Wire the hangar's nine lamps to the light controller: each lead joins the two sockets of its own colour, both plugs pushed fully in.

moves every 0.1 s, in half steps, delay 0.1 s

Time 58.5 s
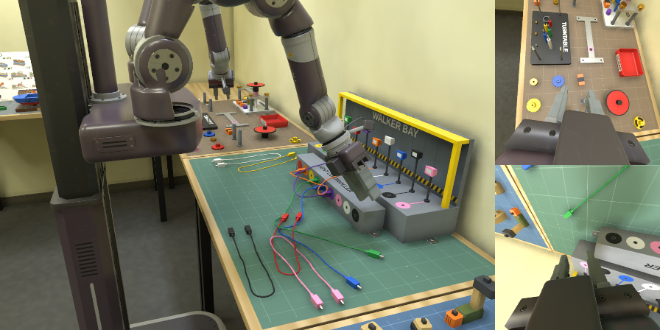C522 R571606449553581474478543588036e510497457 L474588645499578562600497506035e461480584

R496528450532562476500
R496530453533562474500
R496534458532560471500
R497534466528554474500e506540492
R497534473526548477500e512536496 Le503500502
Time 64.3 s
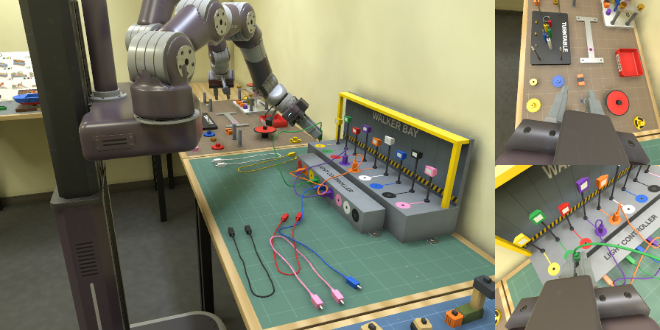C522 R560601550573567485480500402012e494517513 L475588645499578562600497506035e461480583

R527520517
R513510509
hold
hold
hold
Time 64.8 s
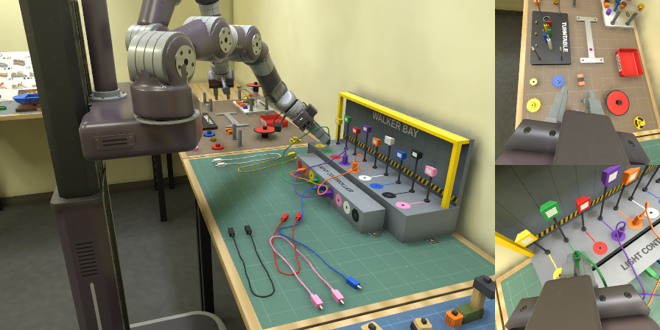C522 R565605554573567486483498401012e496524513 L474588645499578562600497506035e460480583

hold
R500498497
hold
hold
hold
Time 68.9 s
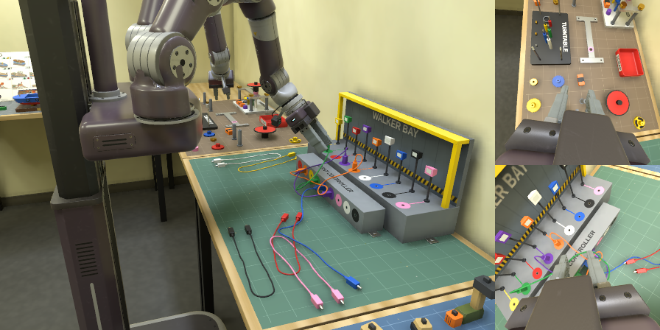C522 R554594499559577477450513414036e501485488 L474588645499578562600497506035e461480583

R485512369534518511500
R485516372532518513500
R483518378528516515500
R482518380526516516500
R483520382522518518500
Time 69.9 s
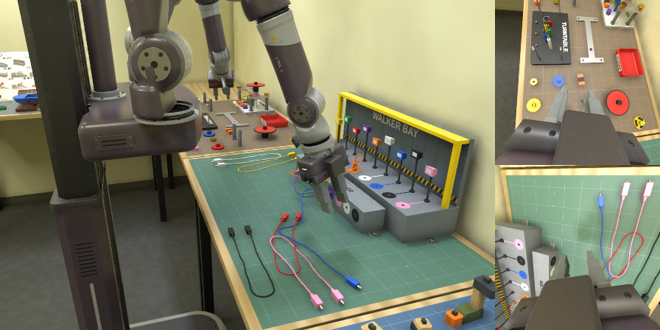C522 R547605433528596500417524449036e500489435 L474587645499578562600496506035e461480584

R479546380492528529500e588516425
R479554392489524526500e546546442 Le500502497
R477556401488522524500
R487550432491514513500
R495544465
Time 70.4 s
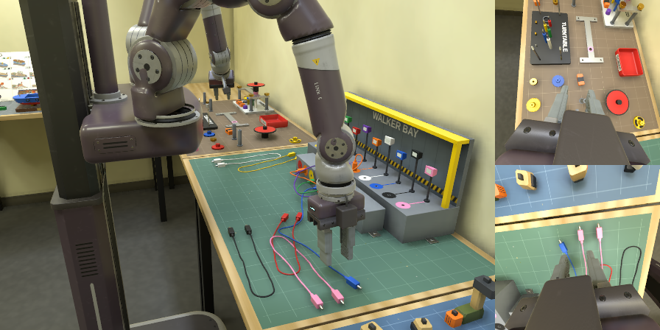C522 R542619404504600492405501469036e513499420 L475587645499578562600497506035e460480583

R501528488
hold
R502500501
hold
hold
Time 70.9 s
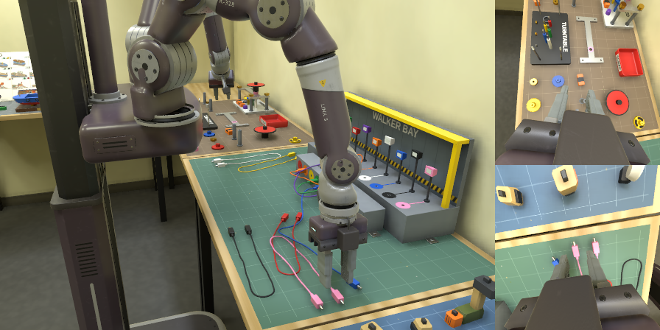C522 R542624402503599490405500469036e514502419 L475588645499578562600497506035e460480583

hold
R500500500
R500500500
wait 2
R502512501500500500490
R503528502500498497500
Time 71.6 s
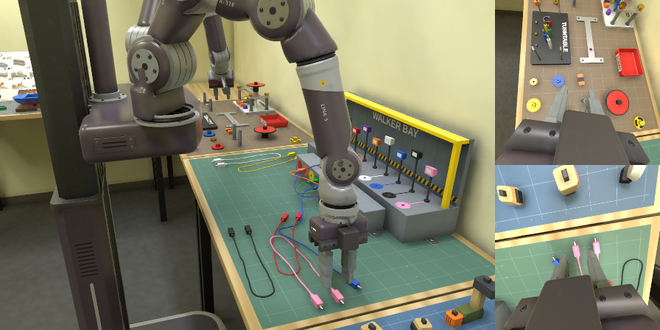C522 R542624402503599490405500469036e515504419 L475588645499578562600497506035e461480583

R503534502
R500532500
R498522499500500500500
R498512499
R497506500
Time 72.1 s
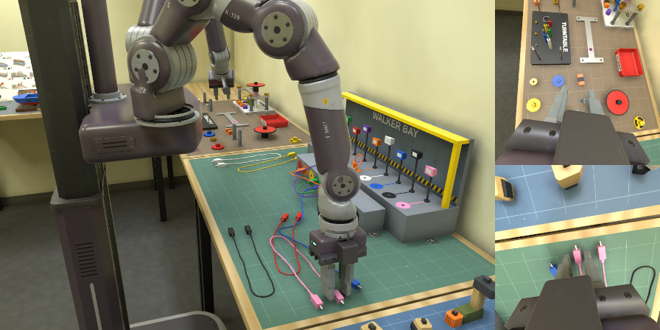C522 R543632402504599490405500468026e516510419 L475588645499578562600497506035e460480583

hold
R500498500
R500498500500500500474
hold
hold
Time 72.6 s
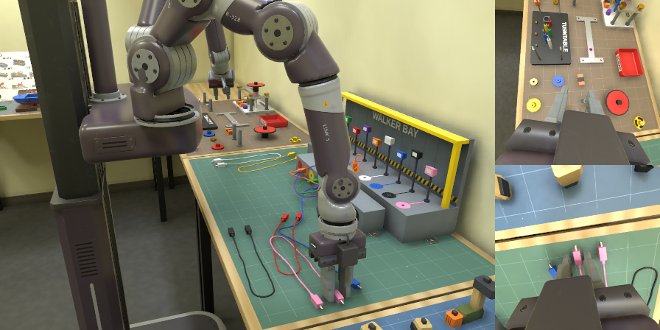C522 R543633402504599490405500468012e516511419 L475588645499578562600497506035e461480583

hold
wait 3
R497474505
R495448514500496500500
R485428538504482505500
R477420564507466507500
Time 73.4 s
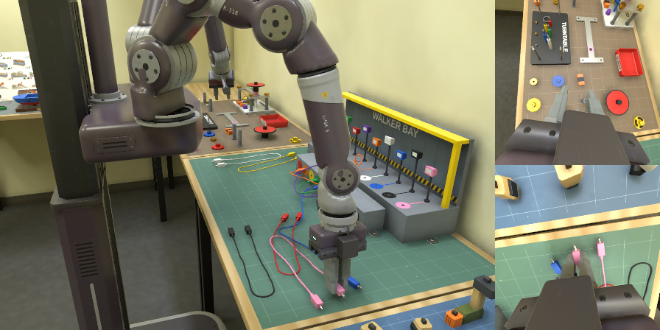C522 R542625405504599490406500465012e514501422 L475587645499578563600497506035e460480583

R474424585507458507500
R474436599507456507500
R475446608508454506500
R476456613509450504500
R480466615506448502500
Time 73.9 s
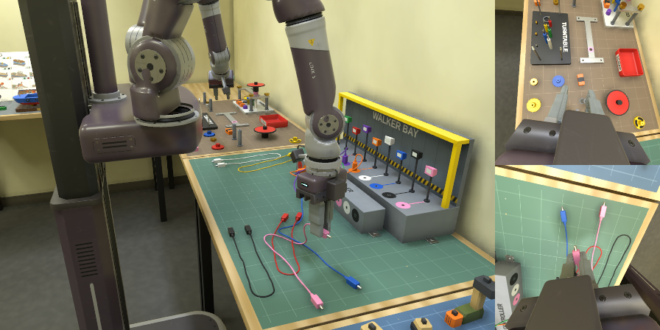C522 R536607429502600496427498432012e509484438 L475588645499578562600497506035e461480583

R484476616506446499500
R492484619504442498500
R500492618502438494500
R512506614502434494500
R525522611502432494500
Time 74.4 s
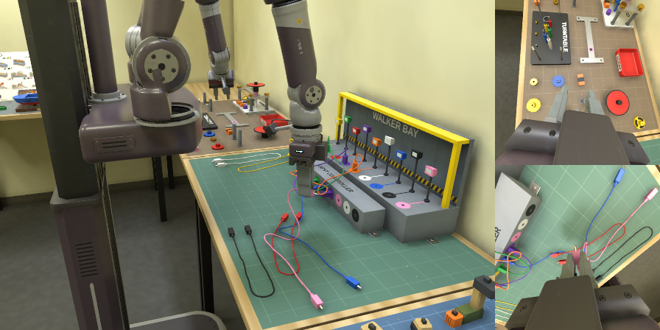C522 R534603461506600498472500404012e506481457 L475588645499578562600497506035e461480583

R539544594502434494500
R551562577502438494500
R552570554501450496500
R547570534502466497500
R536558518502484497500
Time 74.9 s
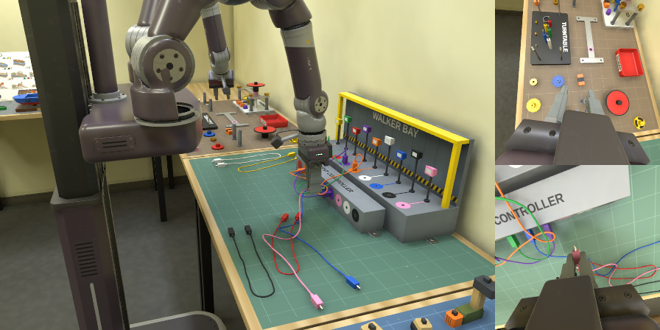C522 R546617482509600502524500403012e516498469 L475588645499578562600497506035e461480583

R524544507
R512522501
R503508500
hold
hold
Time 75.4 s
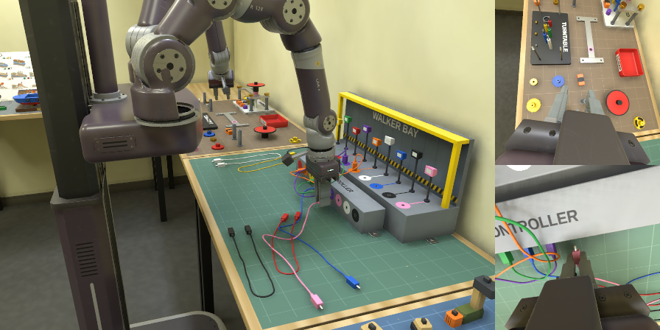C522 R550625484510599503528500404012e519504470 L474588645499578562600497506035e460480583

hold
hold
R498498496
hold
R498498496
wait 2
R507498497500498500500
R516498499
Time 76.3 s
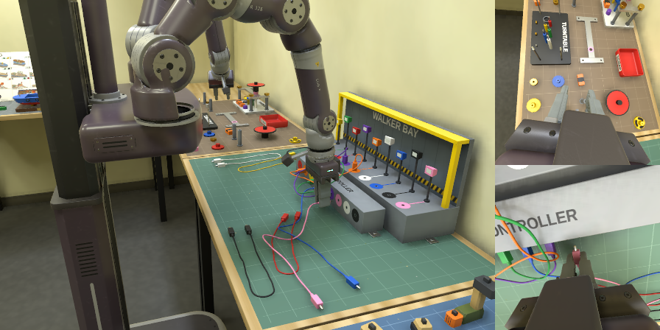C522 R550625483510599503529500404012e519504470 L475588645499578562600497506035e460480583

R517498500
R515498503
R515498503
R515498503
R521498505
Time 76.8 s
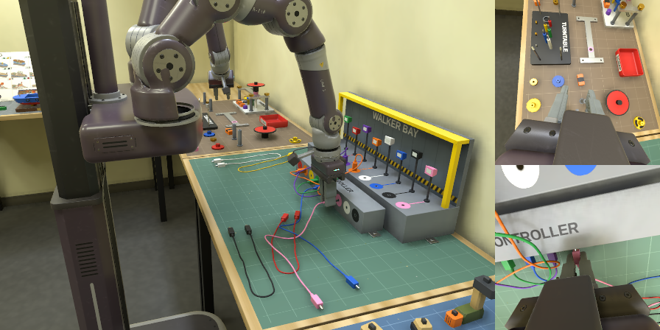C522 R555625484510600503529500404012e521505470 L475588645499578562600497506035e460480583

R530496506
R530498506502500497500
hold
hold
hold
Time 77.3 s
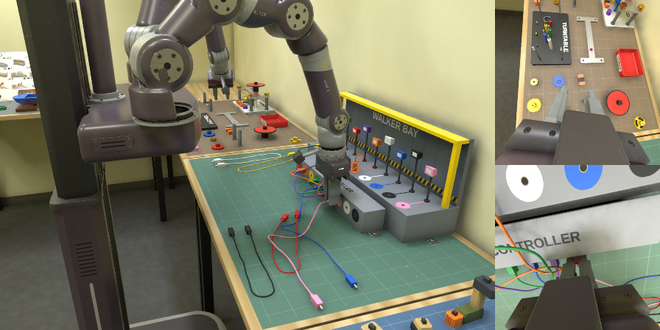C522 R557625485508600503529500404012e522507470 L474588645499578562600496506035e461480583

R507498500
R500498500501500496512
R498496499
hold
hold
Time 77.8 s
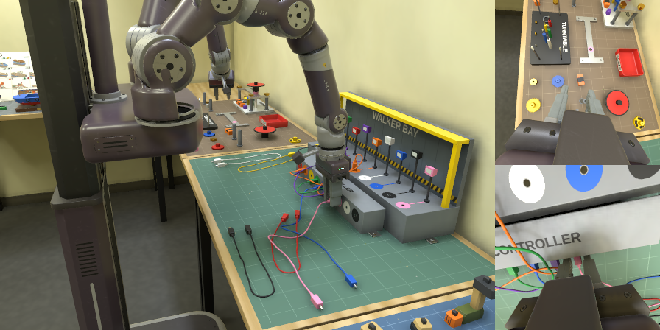C522 R557625485509600503529500404024e521506470 L475588645499578562600497506035e461480583

R497496498
R497482498
R497464498
R493440495501492498500
R487422494502482497500
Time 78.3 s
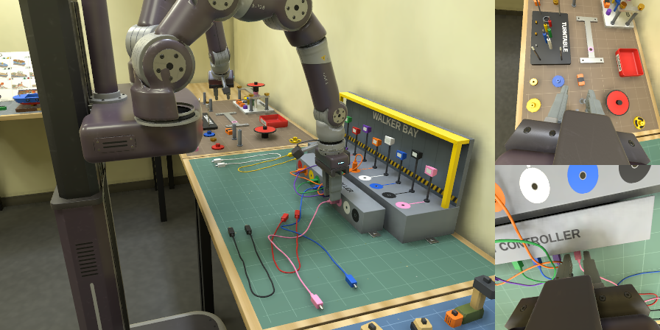C522 R556617485510599504532500405024e519499469 L475588645499578562600497506035e460480583

R473410490501468496500
R458410487500454497500
R444432485500444503500
R437464485500438507512
R442496486500436510500
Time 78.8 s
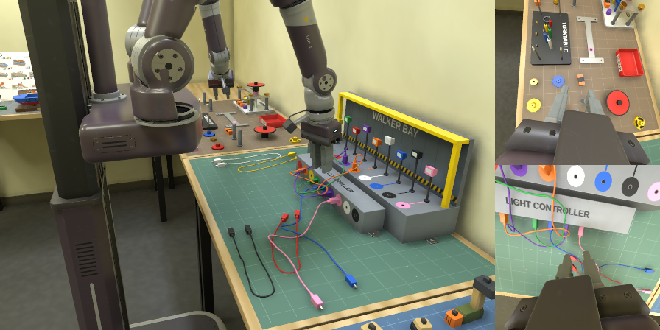C522 R545599482508599509568500427035e507481463 L474588645499578562600497506035e460480583

R448520487500434510500
R453546491499434504500
R460566494500438500500
R473578496501446496500
R485582497502458494500
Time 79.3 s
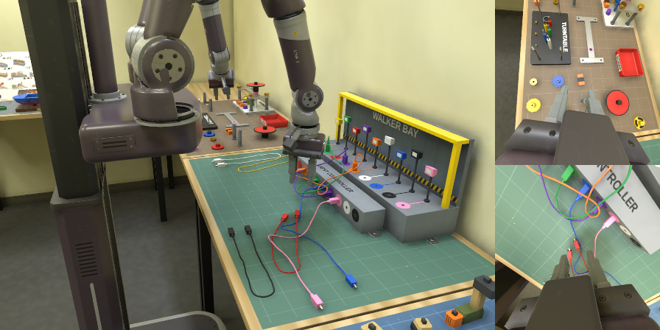C522 R534612480500599510597502477036e509491464 L475588645499578562600497506035e460480583

R492568497501474496500
R497548498
R498524499500498497500
R498506499
hold
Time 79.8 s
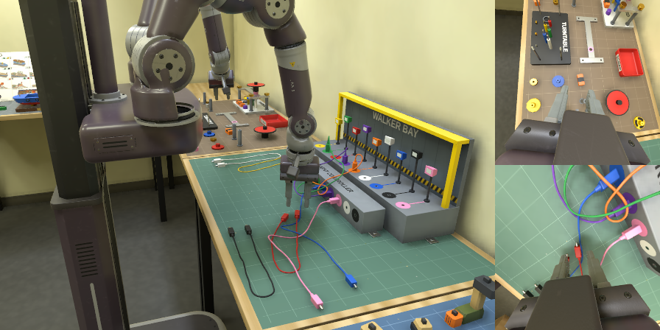C522 R533624480501600510599500488036e510501465 L475588645499578562600497506035e460480583

hold
R503506520503504500484
R508510537503506500500
R505508528
R501506508
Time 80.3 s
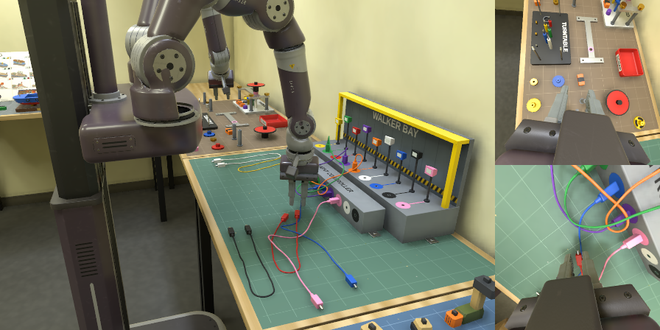C522 R534626485502599511599500486020e511503468 L475588645499578562600497506035e460480583

R500510500
R500516497
R500518497
R500518497
R498516499500502500500
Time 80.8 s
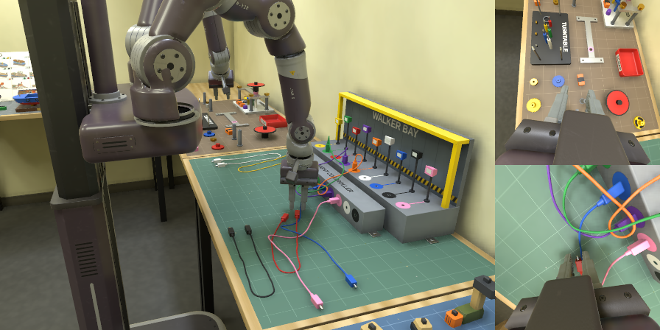C522 R534630485502599511599500486020e511507469 L475588645499578562600497506035e460480583

R500512497
R497506490
R494500484
R496498482
R497498480
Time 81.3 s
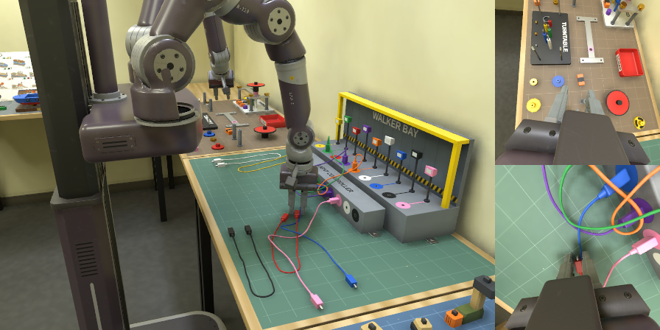C522 R533632483502599511599500485020e511509467 L474588645499578562600497506035e460480583

R497498480
R497500480
R496500485
R497498490
R497498493
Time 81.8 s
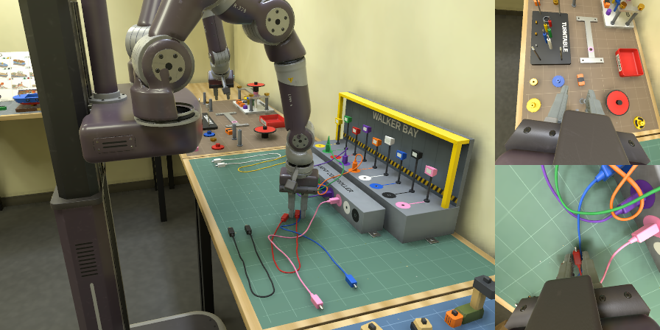C522 R533632479502599511599500485020e511508464 L475588645499578562600497506035e460480583

hold
hold
R498500499500500500480
hold
hold
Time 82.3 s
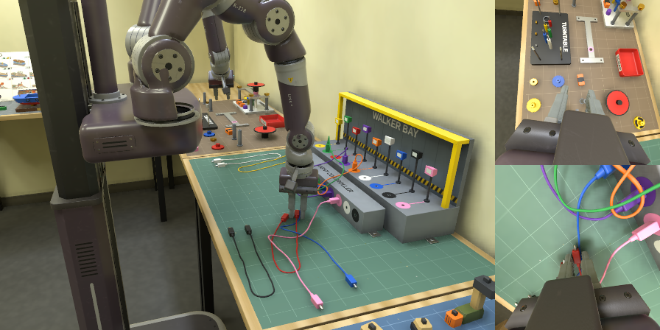C522 R533632479502599511599500485013e511508464 L475588645499578562600497506035e460480583

hold
hold
hold
hold
hold
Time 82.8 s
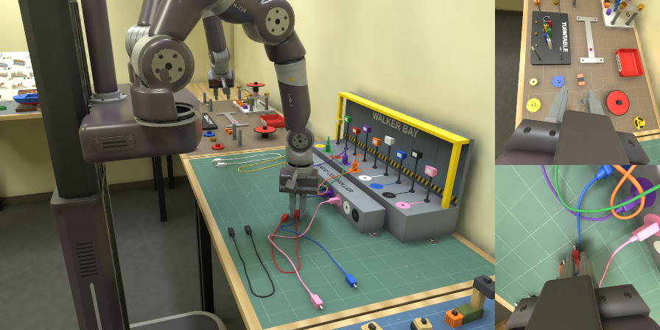C522 R533632479502599511599500485013e511508464 L475588645499578562600497506035e460480583

hold
hold
hold
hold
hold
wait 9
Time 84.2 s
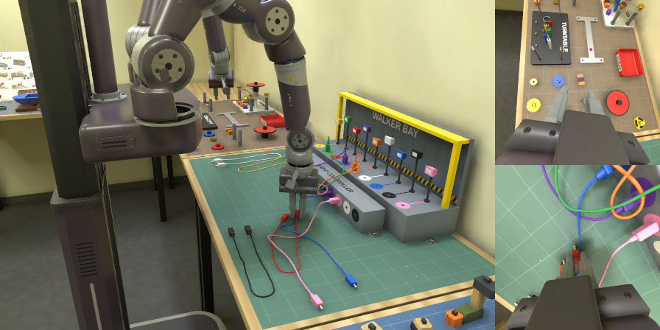C522 R533632479502599511599500485013e511508464 L475588645499578562600497506035e460480583

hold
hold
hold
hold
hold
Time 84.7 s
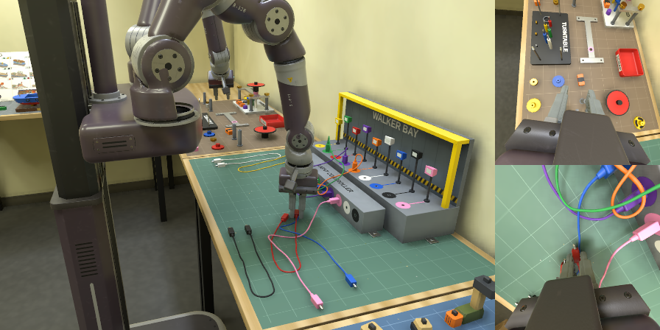C522 R533632479501599511599500485013e511508464 L474588645499578562600497506035e461480583

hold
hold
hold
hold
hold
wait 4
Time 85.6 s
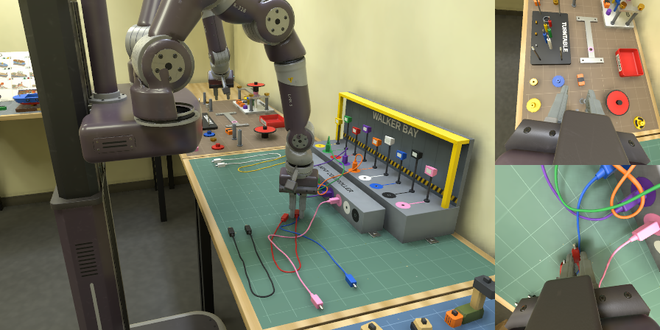C522 R533632479502599511599500485013e511508464 L474588645499578562600497506035e460480583

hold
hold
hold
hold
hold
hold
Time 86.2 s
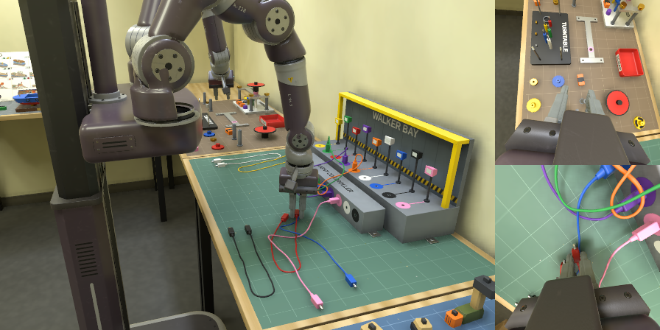C522 R533632479502599511599500485013e511508464 L474588645499578562600497506035e460480583

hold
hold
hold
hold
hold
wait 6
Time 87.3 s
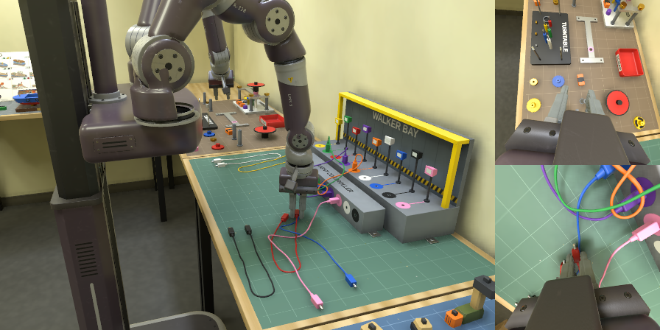C522 R533632479502599511599500485013e511508464 L475588645499578562600497506035e460480583

R500490497
R498478499
R496466502
R495458507
R495460514
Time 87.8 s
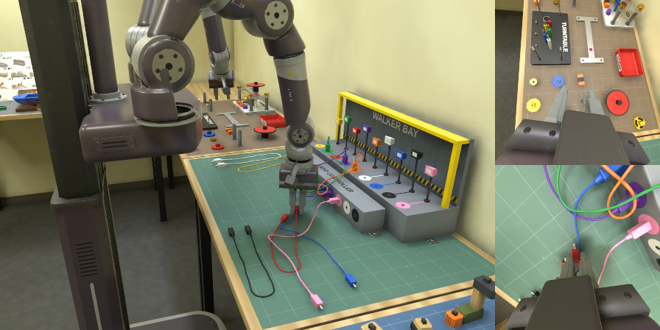C522 R533626480502599511599500485013e509502464 L475588645499578562600497506035e460480583

R494466515
R496480509
hold
hold
hold
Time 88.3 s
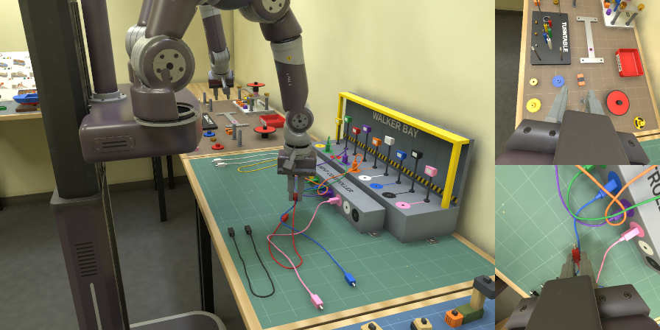C522 R532621482501599511599500485013e508498466 L475588645499578562600497506035e461480583

hold
hold
hold
hold
hold
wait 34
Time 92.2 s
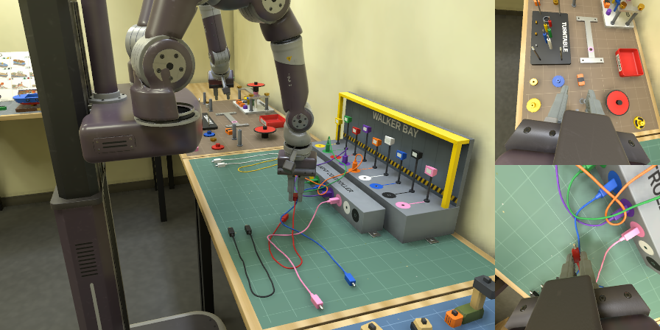C522 R532621482502599511599500485013e508498466 L475588645499578562600497506035e460480583

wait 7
R498500503501486498500
R499504509500470500500
R498508513500458500500
R496512517500450500500
R496520517500446500500
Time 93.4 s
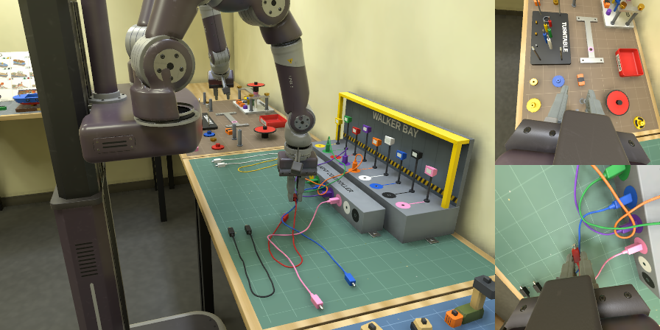C522 R531623485498599511599500515013e508501467 L475588645499578562600497506035e460480583

R494528515500446500500
R496532512500456500500
R499532509501470498500
R499526504501484498500
R498516499501496498511
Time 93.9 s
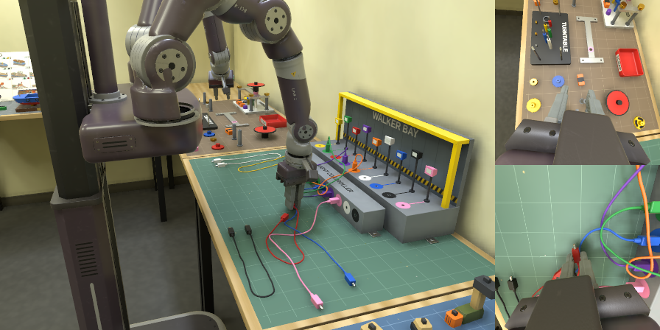C522 R531631489495599509588500548013e509509470 L475588645499578562600497506035e460480583

R498506499
hold
hold
R500498497
R500486497
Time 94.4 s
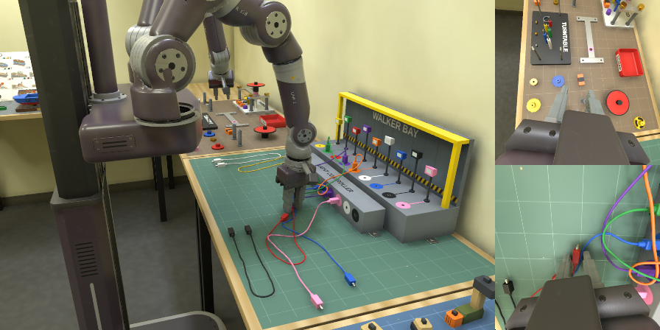C522 R531632489495599509588500548024e509510470 L474588645499578562600497506035e460480583

R498472496500500500512
R497460498
R497458498
R498472499
hold
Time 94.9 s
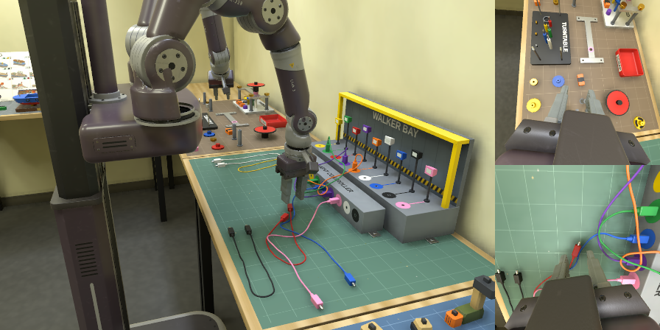C522 R530623489495599509588500548036e507503469 L474588645499578562600497506035e460480583

hold
hold
R500498497
hold
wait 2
R499476492497502500500
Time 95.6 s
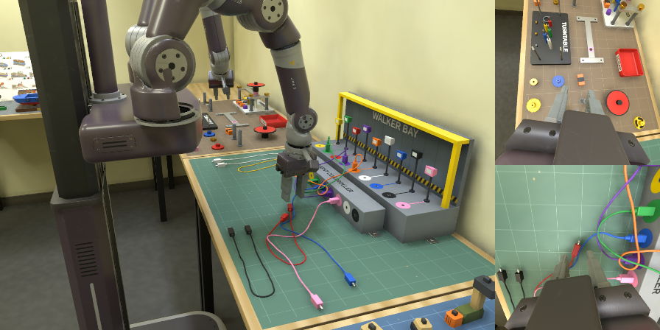C522 R531623489495599509588500548036e507503469 L474588645499578562600497506035e460480583

R499452480490502503500
R504436446475508504500
R512436410460512504500
R522448383450514494500e491472481 Le502500501
R529466369446514484500e487494481 Le503500502
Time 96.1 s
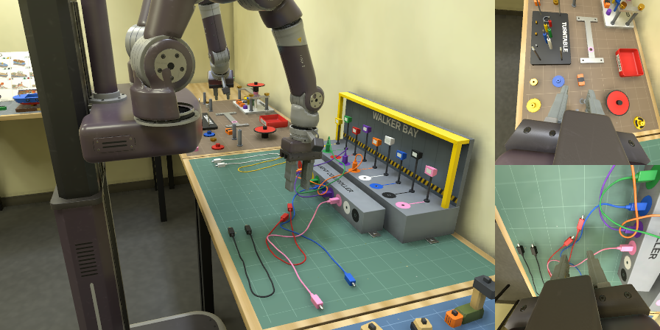C522 R533609472494599485591511539036e506491466 L475588645499578562600497506035e461480583

R534480365449512476500
R538490367451508473500
R540498371458506473500
R538506373463506476500
R537516375469508481500
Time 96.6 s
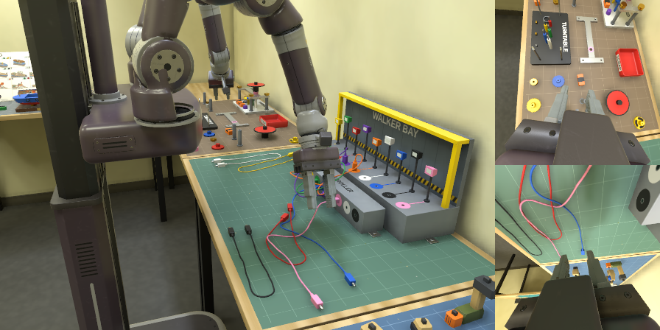C522 R544608438511585448596504528036e506497458 L474588645499578562600497506035e461480584

R534528382474508484500
R530540399481506489500
R525546420486506492500
R515544447491504496500
R505538472
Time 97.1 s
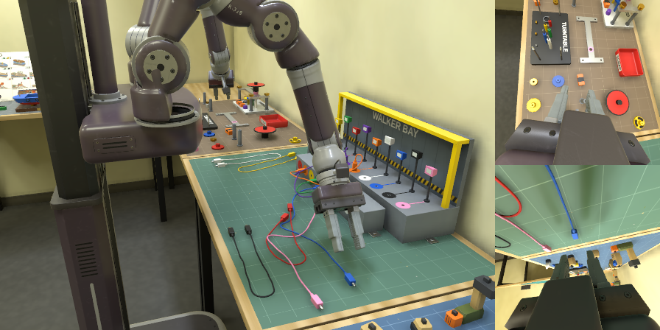C522 R552619414514575435598500521036e513513449 L475588645499578562600497506035e461480584

R500522490
hold
R498500499e493506500 Le502500501
hold
hold
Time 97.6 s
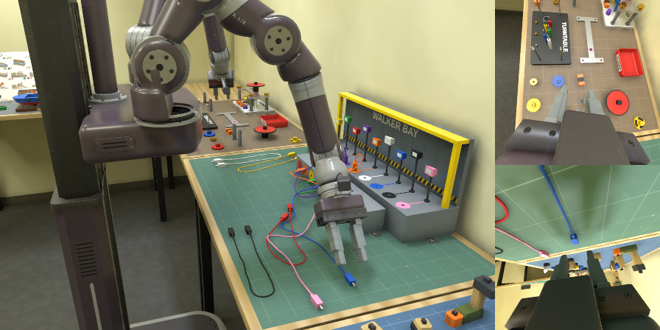C522 R552622413514574435598500521036e513516448 L474588645499578562600497506035e461480584

R496514502502498501490
R497530505503496502500
R498536503503498502500
R498534499
R498524499
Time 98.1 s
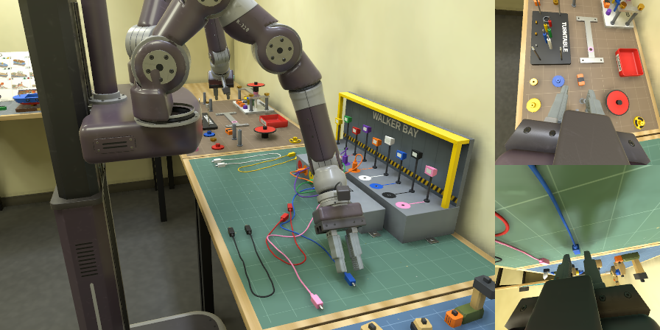C522 R551629414514576436597501523026e514522449 L475588645499578562600497506035e461480584

R498514499
R498506499
hold
hold
R498500499500500500474
hold
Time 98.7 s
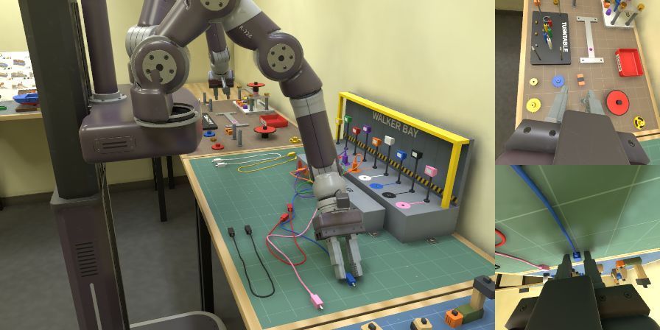C522 R552631414514576436597501523026e515524449 L475588645499578562600497506035e461480584

hold
hold
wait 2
R498484503504500498500
R499466509509502494500
R500452517520508489500
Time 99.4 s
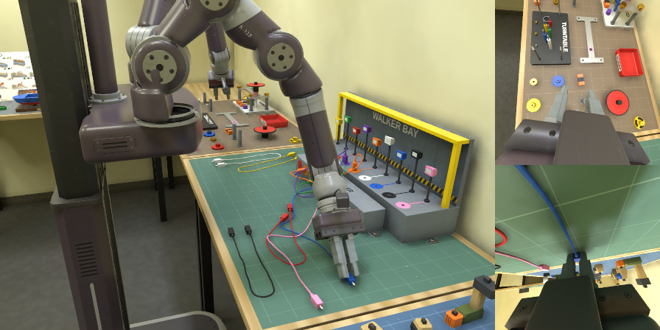C522 R552629414515577438597499523012e513520448 L475588645499578562600497506035e461480584

R502444528532512486500
R505440545543516481500
R507438559549520479500
R510440576556524476500
R515444589558528477500
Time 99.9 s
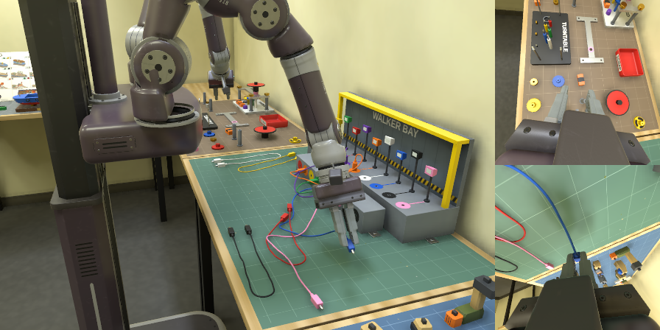C522 R553613427523591465597478505012e505498445 L474588645499578562600497506035e461480584

R520448603558530477500
R525454613555532478500
R529462618552534478500
R533470619551532480500
R542478620553530481500
